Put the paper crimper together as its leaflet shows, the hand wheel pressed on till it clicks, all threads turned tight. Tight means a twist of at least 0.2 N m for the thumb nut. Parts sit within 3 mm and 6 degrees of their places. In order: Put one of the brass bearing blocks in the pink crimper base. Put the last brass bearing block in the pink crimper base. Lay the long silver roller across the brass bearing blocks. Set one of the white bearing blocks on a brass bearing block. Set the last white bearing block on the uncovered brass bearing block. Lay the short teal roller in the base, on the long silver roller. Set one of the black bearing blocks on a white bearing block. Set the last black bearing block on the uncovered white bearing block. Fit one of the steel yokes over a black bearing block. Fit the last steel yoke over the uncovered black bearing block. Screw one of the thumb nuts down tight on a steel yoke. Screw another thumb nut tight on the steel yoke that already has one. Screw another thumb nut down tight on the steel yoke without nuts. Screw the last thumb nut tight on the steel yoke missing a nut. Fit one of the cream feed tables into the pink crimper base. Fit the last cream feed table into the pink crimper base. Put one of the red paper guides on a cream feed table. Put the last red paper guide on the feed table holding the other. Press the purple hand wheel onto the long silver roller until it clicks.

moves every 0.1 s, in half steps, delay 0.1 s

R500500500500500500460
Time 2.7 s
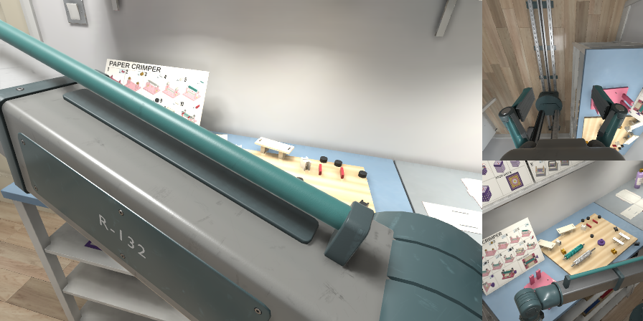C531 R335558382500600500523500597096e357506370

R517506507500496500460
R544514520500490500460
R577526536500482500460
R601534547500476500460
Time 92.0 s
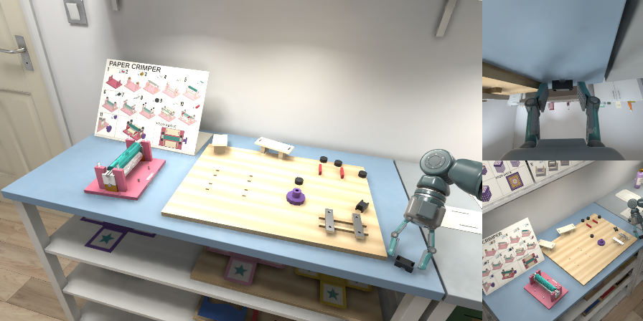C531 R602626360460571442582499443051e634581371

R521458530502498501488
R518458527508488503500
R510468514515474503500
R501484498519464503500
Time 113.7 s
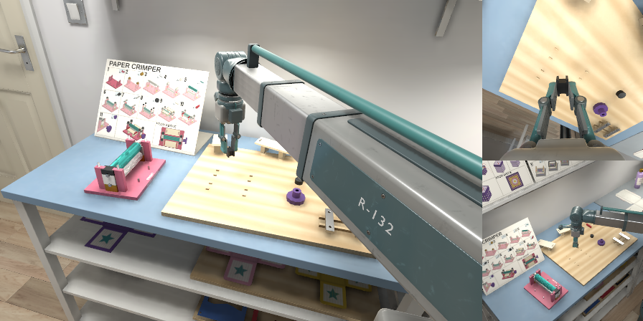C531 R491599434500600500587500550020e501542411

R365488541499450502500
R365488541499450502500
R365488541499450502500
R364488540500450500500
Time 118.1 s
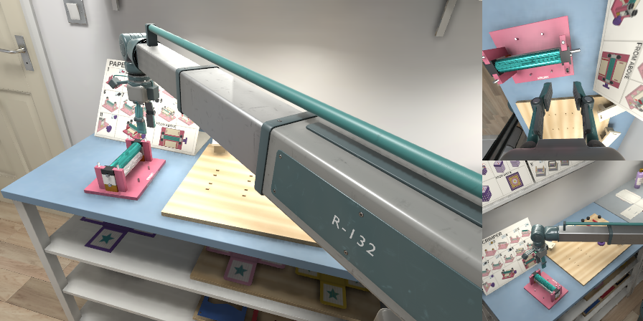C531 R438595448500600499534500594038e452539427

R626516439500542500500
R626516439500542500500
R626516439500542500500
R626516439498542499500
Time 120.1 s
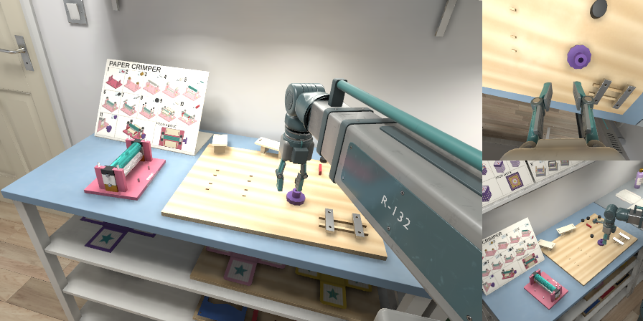C531 R543608396499600500600501501038e547550372

R618516441501538498500
R602514450501534498500
R581510460500528500500
R550506475
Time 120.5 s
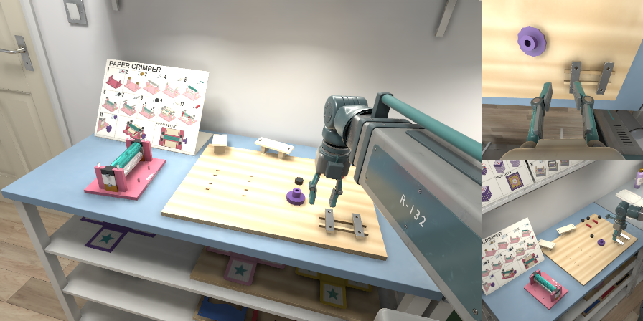C531 R561610388499600500598501481038e561552362

R525502488498508499500
hold
hold
hold
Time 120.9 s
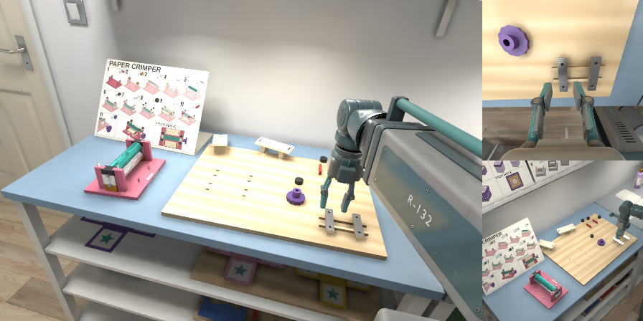C531 R564611386500600500597500478038e564552361

R499524502
R501544503
R501560503
R502556501
R500542500
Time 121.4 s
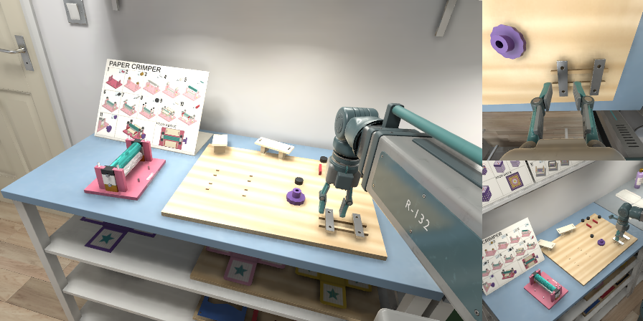C531 R564618386500600499597500478038e564559362

R500526500
hold
hold
hold
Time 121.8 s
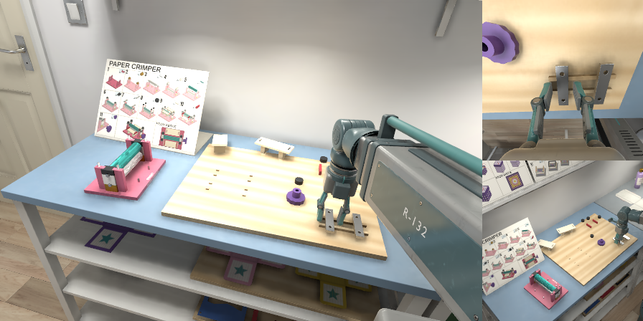C531 R564622386500600500597500478038e564561362

R500500500500500500462
hold
hold
hold
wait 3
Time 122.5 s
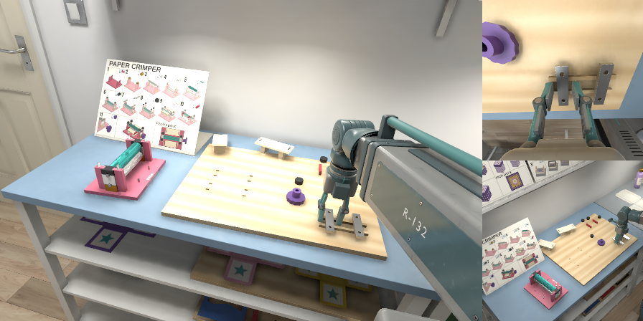C531 R564622386500600500597500478022e564561362

hold
hold
hold
hold
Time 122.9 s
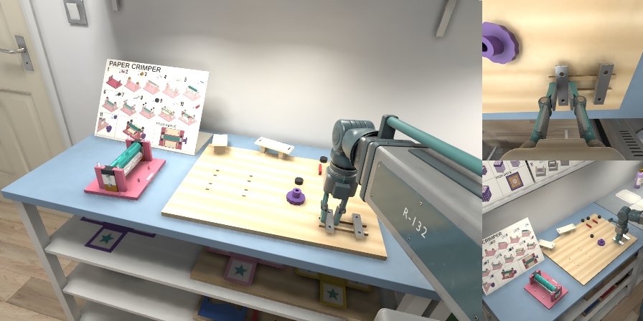C531 R564622386500600500597500478019e564561362

hold
R497470501
R489438502500496500500
R460418507500488500500
R427418512500476500500
R394438519500468500500
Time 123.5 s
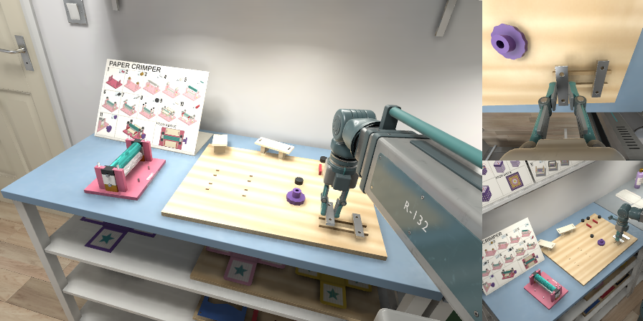C531 R560613387500600500598500481019e559552363

R375460523500460500500
R365476523500458500500
R362484524500456500500
R362484524499456502500
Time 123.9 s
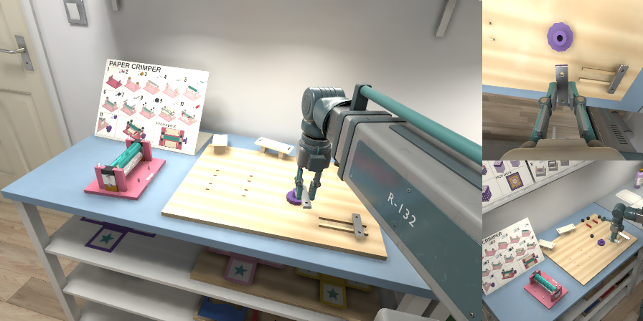C531 R540606391501600500600499503019e542548367

R362484524499456502500
R362484524501456503500
R360484523501456503500
R360484523501456503500
